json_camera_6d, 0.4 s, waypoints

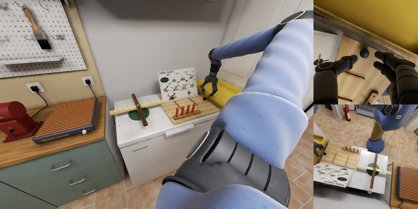R 484 -109 1004, 0 82 58, 66 43 -61, 42, tips 0 -32 176, 15 32 177, -15 32 177. Base. Head -49 35. Camera 589, 0 -81 -58
{"arm": {"position": [0.484, -0.109, 1.004], "rotation": [0.750, -0.383, 0.539, 0.662, 0.431, -0.614], "gripper": 0.042, "thumb": [0.000, -0.032, 0.176], "index": [0.015, 0.032, 0.177], "middle": [-0.015, 0.032, 0.177]}, "base": [0.000, 0.000, 0.000], "head": [-0.848, 0.612]}

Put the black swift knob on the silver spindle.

{"arm": {"position": [0.479, -0.067, 1.037], "rotation": [0.749, -0.386, 0.538, 0.662, 0.429, -0.615], "gripper": 0.042, "thumb": [0.000, -0.033, 0.177], "index": [0.015, 0.032, 0.178], "middle": [-0.015, 0.032, 0.178]}, "base": [0.000, 0.000, 0.000], "head": [-0.847, 0.612]}
